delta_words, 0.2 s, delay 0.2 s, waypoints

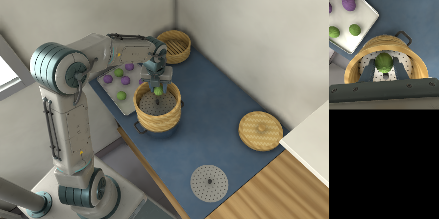R -70 849 597, 0 100 0, 99 0 -14, 39. Camera 1042, -5 86 51, 100 5 0

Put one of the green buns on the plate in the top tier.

R down 22 tipaway 0 open 15
